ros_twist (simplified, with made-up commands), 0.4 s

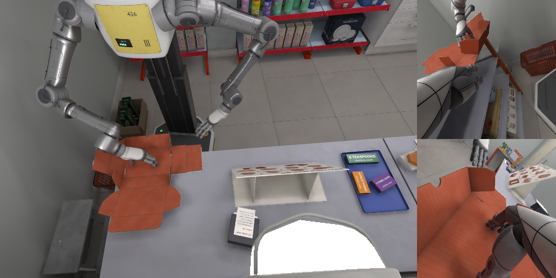R 477 -10 816, 9 4 -99, -11 99 3, 104, tips 9 -10 132, 24 112 135, 6 113 136, -11 114 131. L 213 325 792, 8 -9 -99, -65 75 -12, 40, tips 30 -105 101, 28 -155 104, 5 -166 110, -19 -157 105. Base. Camera 943 476 1886, -51 -13 -85, -13 99 -7

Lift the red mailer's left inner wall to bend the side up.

right_twist: {linear: {x: -0.001, y: -0.001, z: 0.001}, angular: {x: 0.00, y: 0.00, z: 0.00}}
right_gripper: {position: 0.092}
right_thumb: {thumb_x: 0.000, thumb_y: 0.000, thumb_z: 0.000}
right_index: {index_x: 0.000, index_y: 0.000, index_z: 0.000}
right_middle: {middle_x: 0.000, middle_y: 0.000, middle_z: 0.000}
right_ring: {ring_x: 0.000, ring_y: 0.000, ring_z: 0.000}
left_twist: {linear: {x: 0.032, y: -0.025, z: -0.140}, angular: {x: -0.23, y: -0.21, z: 0.39}}
left_gripper: {position: 0.039}
left_thumb: {thumb_x: 0.000, thumb_y: 0.000, thumb_z: 0.000}
left_index: {index_x: 0.000, index_y: 0.000, index_z: 0.000}
left_middle: {middle_x: 0.000, middle_y: 0.000, middle_z: 0.000}
left_ring: {ring_x: 0.000, ring_y: 0.000, ring_z: 0.000}
cmd_vel: {linear: {x: 0.000, y: 0.000}, angular: {z: 0.000}}
